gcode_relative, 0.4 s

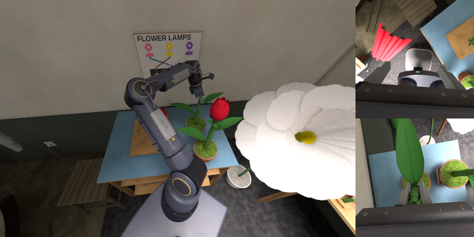R 227 -628 325, -29 -23 -93, -60 80 0, 19. L 432 109 537, 0 0 -100, 0 -100 0, 110. Base. Head -55 48. Camera 17 -65 804, 38 -55 -75, -82 -57 0

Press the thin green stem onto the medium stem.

T1 G91 G1 X-0.7 Y0.6 Z0.0 A0.0 B0.1 C0.0 S33.9
